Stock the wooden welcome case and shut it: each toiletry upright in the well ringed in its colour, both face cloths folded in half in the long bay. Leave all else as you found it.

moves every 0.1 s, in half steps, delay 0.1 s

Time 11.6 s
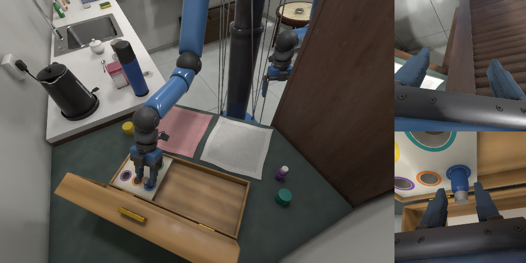C554 R440649312481587454593500462044e481605412 L576653410499597475600500497094e633612479

R493454560504510498500
R481476589504516498505
R474494606504520498500
R472504614505522496507
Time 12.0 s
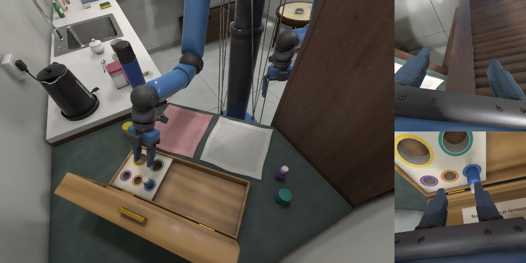C554 R438641327478588457589500454044e482610420 L576653410499597475600500497094e633612479

R470508615505522496500
R470510615505522496500
R470510615505522496500
R472508616507522497505
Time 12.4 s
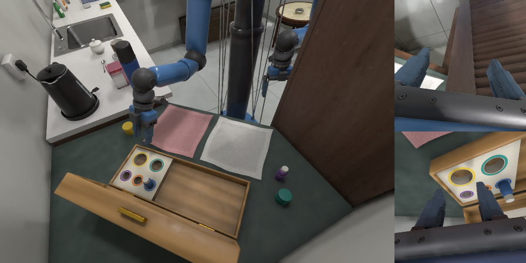C554 R432642352474590464580499440051e486616436 L576653410499597475600500497094e633612479

R472508616507524497500
R470508615505524496500
R473508612505522496500
R474508603505520496500
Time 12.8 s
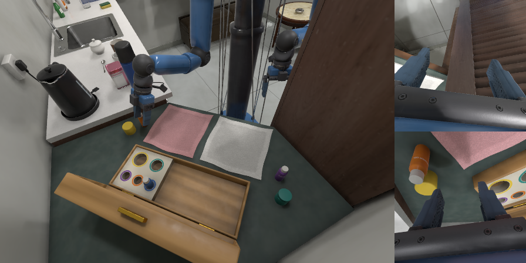C554 R426643378471591471569499428056e491619448 L576653410499597475600500497094e633612479

R480508580505516496500
R487506554504510498503
R494502527503506499500 L500500500
R497500508502502501500
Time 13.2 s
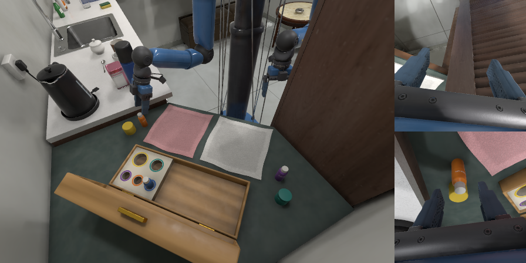C554 R422644393471593476561499421056e496619455 L576653410499597474600500497094e633612479

hold
hold
hold
hold
R494518494
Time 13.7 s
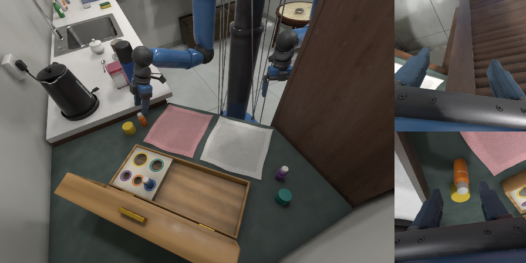C554 R422645393470593477561500421059e496619455 L576653410499597474600500497094e634611479

R488536489
R486544488
R487546487500500500460
R487542487
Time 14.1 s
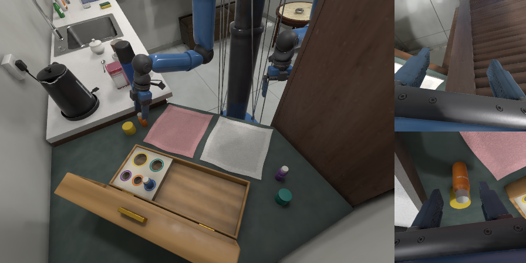C554 R420653391471593477561500421059e496619455 L576653410499597474600500497094e634611479

R490532491
R494518494
hold
hold
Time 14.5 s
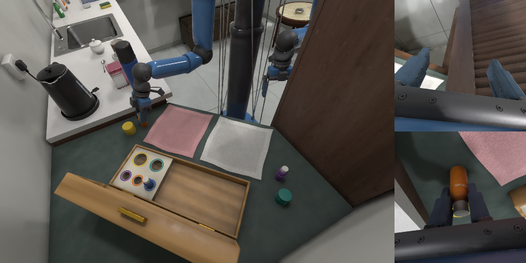C554 R418658389470593477561500421027e494619454 L576653410499597474600500497094e634611479

hold
hold
R500500500500500500490
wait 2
R500474500
R501448496
R503434478500496500500
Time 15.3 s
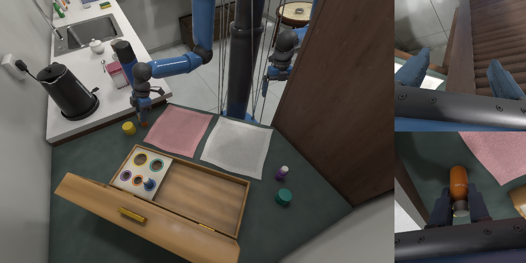C554 R418656389470593477561500421027e494619454 L576653410499597474600500497094e634611479

R505434453500492500500
R509456419500488500500
R512482392500484500500
R512496382500482500500
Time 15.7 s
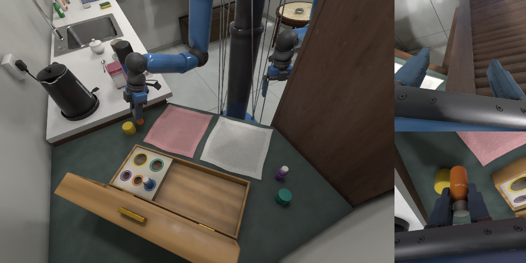C554 R419644379471593476565500424027e488618446 L576653410499597474600500497094e634611479

R512500382498482499500
R513502381498482499500
R515500382500482500500
R514500384499482502500
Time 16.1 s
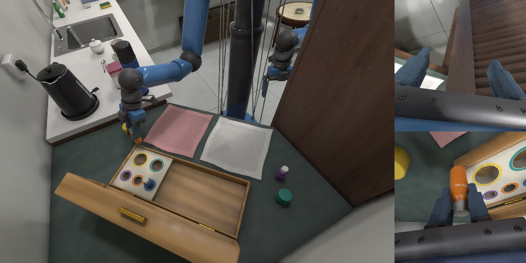C554 R422644352475593472575500434027e480613431 L576653410499597474600500497094e634611479

R512502382497482501500
R512502385498482499500
R513502395498484499500
R508510424497488501500
